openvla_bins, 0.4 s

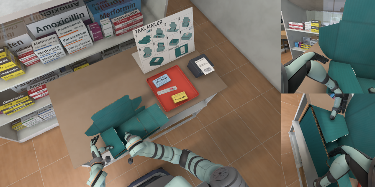R -35 263 951, 36 37 86, -72 -47 50, 80, tips 14 -6 103, 18 83 106, 3 90 105. L -191 254 897, 42 -32 85, 85 46 -25, 81, tips 11 13 100, 18 -86 105, 3 -90 105. Base. Camera 1719, 0 -42 -91

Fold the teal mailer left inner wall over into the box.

128 128 128 128 128 128 205 128 128 128 128 128 128 128 128 128 138 127 122 147 113 172 255 128 128 128 128 128 128 128 128 128 128 128 128
